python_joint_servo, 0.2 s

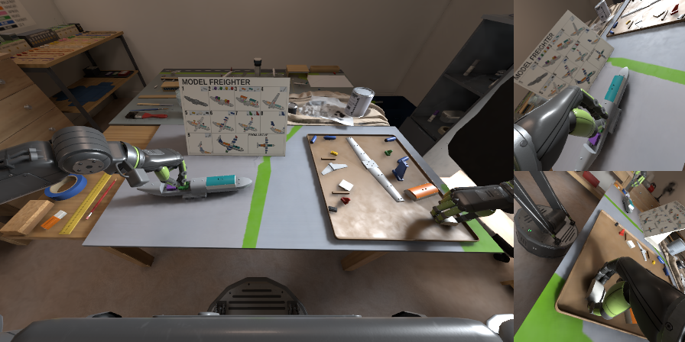R joints 62 79 -77 47 129 -94 -119, 334 -598 31, -1 0 -100, 14 99 0, 42, tips 15 17 124, 24 75 125, 7 73 125, -10 41 66, -22 39 59. L joints 96 77 -94 132 76 -56 28, 395 221 142, 0 -1 -100, -84 54 -1, 0, tips 15 -41 124, 24 -49 125, 6 -50 125, -10 -41 61, -21 -40 55. Torso joints 277. Base. Head 0 49. Camera 98 -1 534, 65 0 -76, 0 -100 0
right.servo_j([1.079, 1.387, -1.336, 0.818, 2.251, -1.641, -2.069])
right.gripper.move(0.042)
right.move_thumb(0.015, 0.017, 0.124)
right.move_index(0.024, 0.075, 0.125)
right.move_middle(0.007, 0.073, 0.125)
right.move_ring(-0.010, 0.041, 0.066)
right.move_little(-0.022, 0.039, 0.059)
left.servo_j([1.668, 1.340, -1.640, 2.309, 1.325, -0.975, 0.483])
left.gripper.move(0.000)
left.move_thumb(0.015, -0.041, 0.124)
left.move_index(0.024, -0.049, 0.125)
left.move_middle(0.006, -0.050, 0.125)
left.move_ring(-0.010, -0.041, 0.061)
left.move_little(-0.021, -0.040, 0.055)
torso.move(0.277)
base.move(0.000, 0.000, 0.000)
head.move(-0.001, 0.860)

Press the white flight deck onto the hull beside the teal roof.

right.gripper.move(0.024)
right.move_thumb(0.016, 0.034, 0.121)
right.move_index(0.023, 0.066, 0.124)
right.move_middle(0.006, 0.067, 0.123)
right.move_ring(-0.010, 0.041, 0.063)
right.move_little(-0.021, 0.039, 0.056)
left.move_thumb(0.015, -0.044, 0.123)
left.move_index(0.023, -0.047, 0.124)
left.move_middle(0.006, -0.048, 0.124)
left.move_ring(-0.010, -0.042, 0.061)
